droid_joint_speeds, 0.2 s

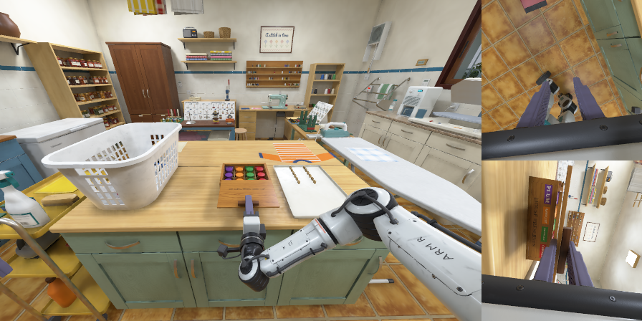R joints 78 22 -124 98 -15 -97 36, 622 -161 108, 98 -22 -1, 1 0 100, 19. L joints 112 65 -76 116 115 -115 115, 344 297 297, 0 0 -100, 84 -54 0, 44. Torso joints 387. Base. Head -13 27. Camera 159 -21 536, 86 -20 -46, -23 -97 0

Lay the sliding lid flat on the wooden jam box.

[-0.06, -0.06, 0.03, -0.10, -0.03, 0.01, 0.08, 1.00, 0.00, 0.00, 0.00, 0.00, 0.00, 0.00, 0.00, 0.65, 0.000, 0.000, 0.000, 0.00, 0.00, 0.00]
